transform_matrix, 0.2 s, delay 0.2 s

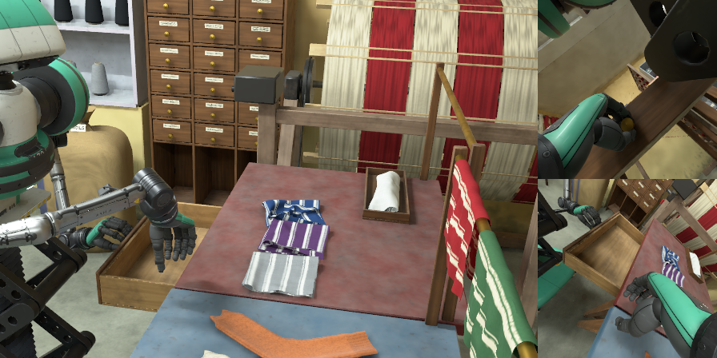R 462 -96 877, 0 -8 -100, 1 100 -8, 40, tips 15 19 125, 21 74 125, 4 74 125, -12 75 122, -28 77 109. L 232 216 713, 96 -14 -23, -19 24 -95, 7, tips 16 -35 124, 22 -59 126, 4 -55 124, -13 -53 121, -28 -55 110. Base. Camera 845 -1105 1513, -15 91 -39, 98 18 3
right matrix: -1.000 0.007 0.002 0.462 0.007 0.997 -0.083 -0.096 -0.003 -0.083 -0.997 0.877; gripper: 0.040; thumb: 0.015 0.019 0.125; index: 0.021 0.074 0.125; middle: 0.004 0.074 0.125; ring: -0.012 0.075 0.122; little: -0.028 0.077 0.109
left matrix: -0.192 -0.195 0.962 0.232 -0.959 0.244 -0.142 0.216 -0.207 -0.950 -0.234 0.713; gripper: 0.007; thumb: 0.016 -0.035 0.124; index: 0.022 -0.059 0.126; middle: 0.004 -0.055 0.124; ring: -0.013 -0.053 0.121; little: -0.028 -0.055 0.110
base: 0.000 0.000 0.000

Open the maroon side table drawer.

right matrix: -1.000 0.007 0.002 0.462 0.007 0.997 -0.083 -0.095 -0.003 -0.083 -0.997 0.878; thumb: 0.015 0.020 0.125; little: -0.027 0.076 0.109
left matrix: -0.192 -0.195 0.962 0.225 -0.959 0.243 -0.143 0.216 -0.206 -0.950 -0.234 0.714; gripper: 0.009; thumb: 0.016 -0.034 0.124; index: 0.022 -0.060 0.126; middle: 0.004 -0.057 0.124; ring: -0.013 -0.055 0.121; little: -0.028 -0.057 0.110
